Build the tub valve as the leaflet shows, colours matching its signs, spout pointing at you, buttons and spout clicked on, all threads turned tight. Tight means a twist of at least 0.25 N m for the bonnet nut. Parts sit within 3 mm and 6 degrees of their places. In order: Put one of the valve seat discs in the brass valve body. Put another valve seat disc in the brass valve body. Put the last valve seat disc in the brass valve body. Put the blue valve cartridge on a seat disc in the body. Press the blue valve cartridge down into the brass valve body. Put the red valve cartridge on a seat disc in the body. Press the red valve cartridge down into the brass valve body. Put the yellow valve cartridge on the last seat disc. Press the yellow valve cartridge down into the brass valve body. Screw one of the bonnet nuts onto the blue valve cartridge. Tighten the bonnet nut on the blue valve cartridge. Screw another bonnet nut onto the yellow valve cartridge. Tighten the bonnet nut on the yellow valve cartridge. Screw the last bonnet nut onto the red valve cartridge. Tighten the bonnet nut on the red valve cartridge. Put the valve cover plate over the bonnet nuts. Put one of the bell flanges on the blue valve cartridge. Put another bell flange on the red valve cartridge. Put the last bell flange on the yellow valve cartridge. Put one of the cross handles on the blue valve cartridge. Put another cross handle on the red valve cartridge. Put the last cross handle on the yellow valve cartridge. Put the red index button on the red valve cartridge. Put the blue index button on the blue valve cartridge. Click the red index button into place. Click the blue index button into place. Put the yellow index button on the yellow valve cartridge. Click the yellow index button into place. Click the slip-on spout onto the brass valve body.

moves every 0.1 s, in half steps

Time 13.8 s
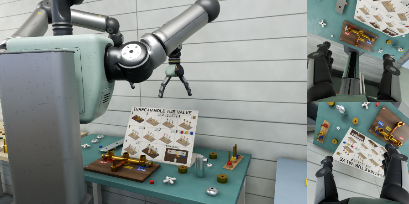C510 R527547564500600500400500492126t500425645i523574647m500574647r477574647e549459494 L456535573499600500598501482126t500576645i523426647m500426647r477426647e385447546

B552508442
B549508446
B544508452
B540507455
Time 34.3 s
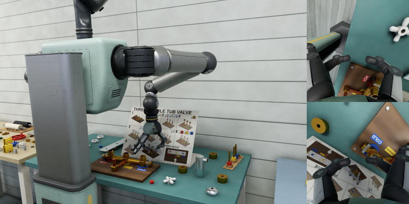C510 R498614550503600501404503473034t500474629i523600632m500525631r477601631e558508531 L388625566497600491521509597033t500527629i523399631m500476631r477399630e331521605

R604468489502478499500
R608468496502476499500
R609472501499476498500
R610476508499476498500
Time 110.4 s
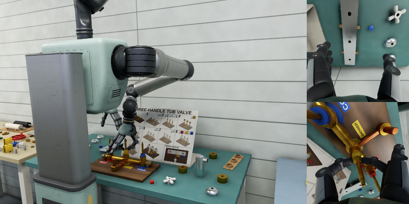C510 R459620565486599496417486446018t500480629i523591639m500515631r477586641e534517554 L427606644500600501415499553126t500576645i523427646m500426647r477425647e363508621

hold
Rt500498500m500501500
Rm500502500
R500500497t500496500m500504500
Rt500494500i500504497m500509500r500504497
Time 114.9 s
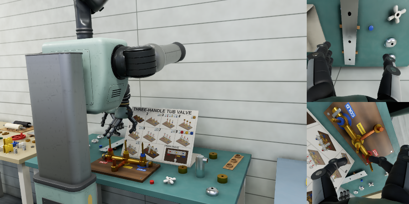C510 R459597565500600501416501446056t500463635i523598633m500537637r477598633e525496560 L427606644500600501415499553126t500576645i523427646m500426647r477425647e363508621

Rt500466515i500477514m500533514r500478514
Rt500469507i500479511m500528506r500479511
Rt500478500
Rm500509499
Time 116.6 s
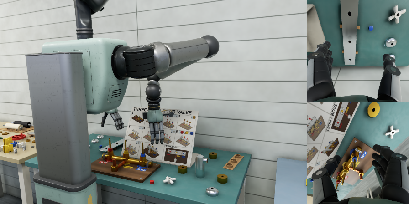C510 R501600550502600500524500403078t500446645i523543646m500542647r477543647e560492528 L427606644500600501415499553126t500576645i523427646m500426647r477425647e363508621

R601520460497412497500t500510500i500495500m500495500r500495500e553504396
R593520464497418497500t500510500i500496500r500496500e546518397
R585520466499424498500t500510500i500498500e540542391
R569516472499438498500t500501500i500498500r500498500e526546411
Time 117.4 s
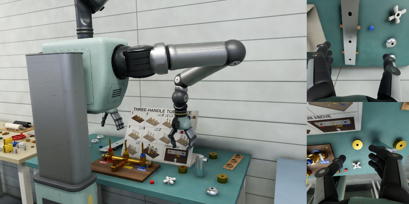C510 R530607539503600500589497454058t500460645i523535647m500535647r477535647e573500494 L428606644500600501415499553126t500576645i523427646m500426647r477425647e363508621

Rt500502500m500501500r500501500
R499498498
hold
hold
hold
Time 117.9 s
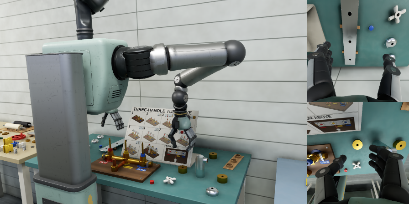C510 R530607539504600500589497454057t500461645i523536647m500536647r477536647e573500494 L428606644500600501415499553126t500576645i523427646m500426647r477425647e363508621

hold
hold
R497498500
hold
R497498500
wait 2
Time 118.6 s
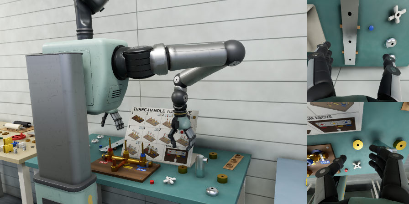C510 R530607540504600500589497454057t500461645i523536647m500536647r477536647e573500494 L428606644500600501415499553126t500576645i523427646m500426647r477425647e363508621

hold
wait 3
R499518496
R498538491e501528504
R498554491e501546507 Le507500499
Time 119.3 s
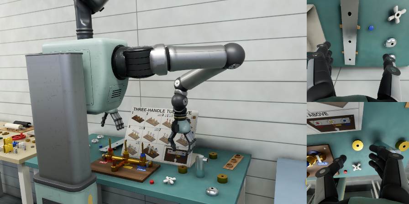C510 R529612539504600499589497454057t500461645i523536647m500536647r477536647e573503495 L428606644500600501415499553126t500576645i523427646m500426647r477425647e363508621

R499564496500500500500
R499568496
R499568498
R499558498
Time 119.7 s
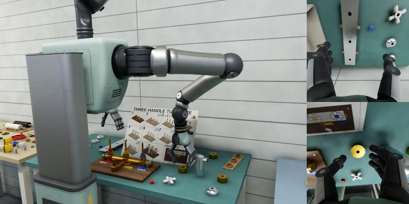C510 R530627538504600499589496454057t500461645i523536647m500536647r477536647e572512498 L428606644500600501415499553126t500576645i523427646m500426647r477425647e363508621

R499548498t500502500i500498500m500498500r500498500
R499534498t500505500i500495500m500494500r500495500
R499522498t500509500i500491500m500491500r500491500
R499510498t500511500i500489500m500489500r500489500
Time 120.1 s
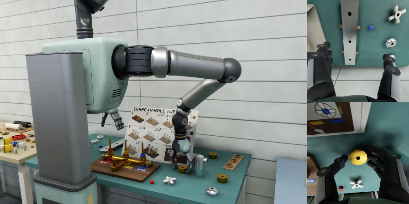C510 R530634538504600499589496454046t500466645i523530647m500530647r477530647e571517499 L428606644500600501415499553126t500576645i523427646m500426647r477425647e363508621

R499502498t500505500i500495500m500494500r500495500
Rt500506500i500495500m500501500r500495500
Rt500504499i500499500m500497499r500499500
Rt500509497i500497499m500494498r500497499
Rt500513496i500495499m500490498r500495499
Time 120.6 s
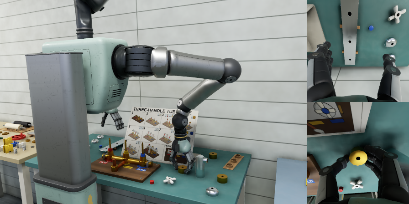C510 R529634538504600499589496454040t500472645i523524646m500529647r477524646e571517499 L428606644500600501415499553126t500576645i523427646m500426647r477425647e363508621

Rt500513496i500495498m500489497r500495498
Rt500513497i500495499m500487498r500495499
Ri500496499m500485497
hold
Ri500496499
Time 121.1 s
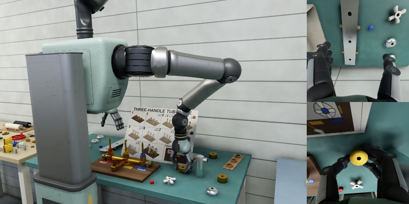C510 R529634538504600499589496454039t500473645i523522646m500530647r477519645e571517499 L428606644500600501415499553126t500576645i523427646m500426647r477425647e363508621

Rr500499500
R499492498
R499484498
R499474498
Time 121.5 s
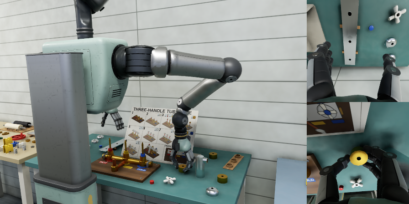C510 R530632538504600499589496454039t500473645i523522646m500530647r477518645e571516499 L428606644500600501415499553126t500576645i523427646m500426647r477425647e363508621

R497468500
R499464498
R499466498
R499478498
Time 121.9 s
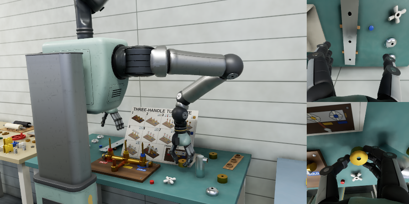C510 R530626538504600500589497454039t500473645i523522646m500530647r477518645e572513497 L428606644500600501415499553126t500576645i523427646m500426647r477425647e363508621

hold
hold
hold
R490480501499484498500
R477462504499468498500
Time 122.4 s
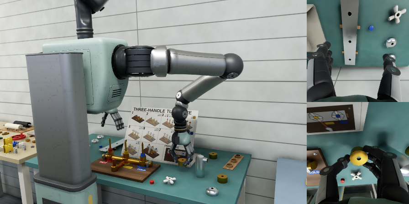C510 R529624538504600499591496459039t500473645i523522646m500530647r477518645e572512498 L428606644500600501415499553126t500576645i523427646m500426647r477425647e363508621

R457452511502454499500
R438446517502442499500
R423444522500432497500
R413444522499424498500
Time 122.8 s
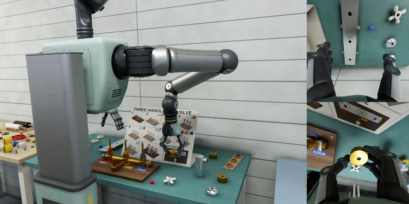C510 R517613542505600502600495499039t500473645i523522646m500530647r477518645e569507509 L428606644500600501415499553126t500576645i523427646m500426647r477425647e363508621

R409444523499422498500
R409446523499424498500
R415454521499430498500e441454599
R427462516500438500500e436440585
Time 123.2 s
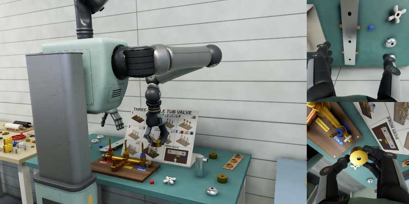C510 R498602547505600503585494553039t500473645i523522646m500530647r477518645e558500531 L428606644500600501415499553126t500576645i523427646m500426647r477425647e363508621

R442468513500452500500
R458474510500466500500
R479488503500482500500
hold
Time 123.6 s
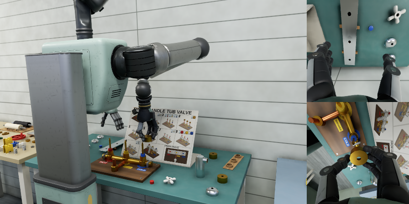C510 R488597550505600504567494574039t500473645i523522646m500530647r477518645e550493541 L427606644500600501415499553126t500576645i523427646m500426647r477425647e363508621

hold
hold
hold
hold
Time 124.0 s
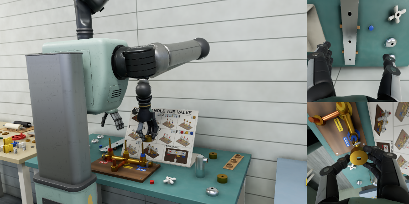C510 R489597550504600504567494574039t500473645i523522646m500530647r477518645e550493541 L428606644500600501415499553126t500576645i523427646m500426647r477425647e363508621

R483502504
R467508510499500498500
R468518512t500511497m500485496
R477526510
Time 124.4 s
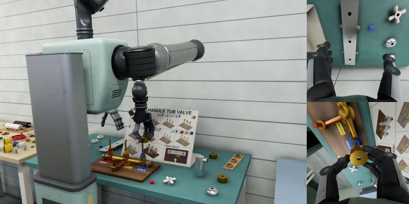C510 R484600552505600504567494574039t500473645i523522646m500530647r477518645e544495547 L427606644500600501415499553126t500576645i523427646m500426647r477425647e363508621

R489528502
R499522496
R502512496
R500506497
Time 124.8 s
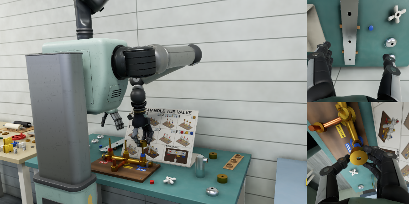C510 R482605552505600504567494574038t500473645i523522646m500530647r477518645e543500549 L428606644500600501415499553126t500576645i523427646m500426647r477425647e363508621

R499506498
R500510497
R500512497
R500514497
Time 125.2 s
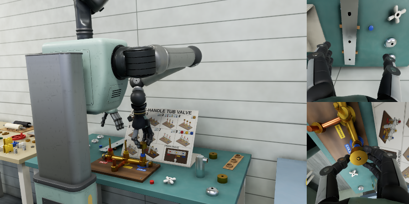C510 R482607553505600504567494574038t500473645i523522646m500530647r477518645e543502549 L427606644500600501415499553126t500576645i523427646m500426647r477425647e363508621

R500522497
R500530497
R500534497
R500532497
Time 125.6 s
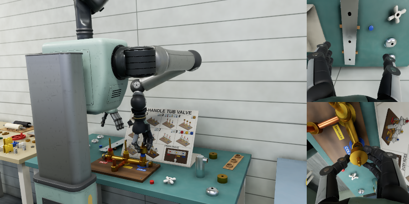C510 R482613553505600504567494574038t500473645i523522646m500529647r477518645e542507549 L427606644500600501415499553126t500576645i523427646m500426647r477425647e363508621

R499526496
R500520497
R500514497
R500506497
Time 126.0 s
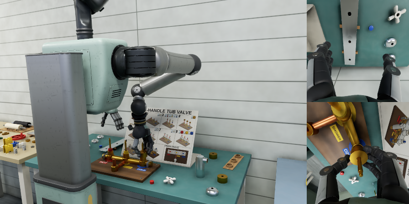C510 R482619552505600504567494574038t500473645i523522646m500529647r477518645e542511549 L427606644500600501415499553126t500576645i523427646m500426647r477425647e363508621

R502504496
hold
hold
R500502497500542500500e501504502
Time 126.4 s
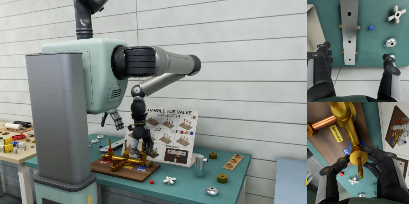C510 R482619553505600504570494571038t500473645i523521646m500529647r477518645e542512549 L427606644500600501415499553126t500576645i523427646m500426647r477425647e363508621

R499502498500586500500
R499500498500604500500
R500502500500608500500
R500502500500606500500
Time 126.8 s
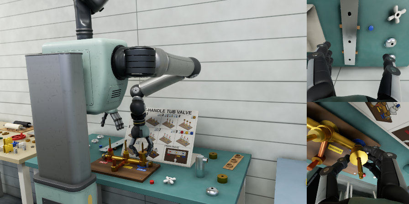C510 R481619553506600500600494504038t500473645i523521645m500529647r477518645e542515549 L427606644500600501415499553126t500576645i523427646m500426647r477425647e363508621

R500500500500604500500e498494501
R501502502500606500500e495484504
R501502502499604498500
R503500500499606498500
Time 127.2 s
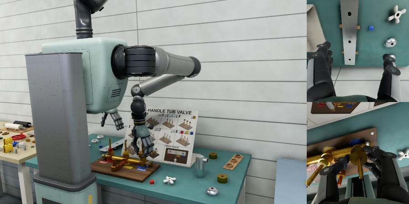C510 R481619553505600495574493433038t500473645i523521645m500529647r477518645e542514549 L427606644500600501415499553126t500576645i523427646m500426647r477425647e363508621

R504500502502604499500
R504502502502604499500
R506500500500604500500m500484496e517514480
R506500500500602500500e517504483
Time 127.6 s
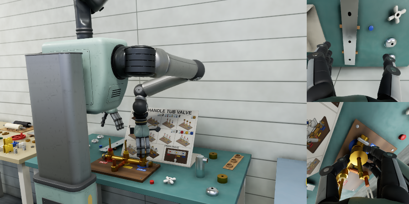C510 R482619554501600494506494400038t500473645i523521645m500529647r477518645e545518545 L427606644500600501415499553126t500576645i523427646m500426647r477425647e363508621

R506502500499604498500e509492492
R507500499499606498500
R507500499500606500500e519506479
R509500498502606499500
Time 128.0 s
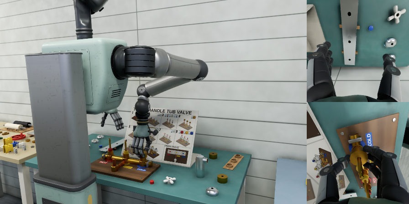C510 R482619554497600495434494425038t500474645i523521646m500530647r477518645e549518542 L427606644500600501415499553126t500576645i523427646m500426647r477425647e363508621

R507500496502604499500
R507500496500604500500
R507500496500604500500e511516480
R506500495500604500500e508510485
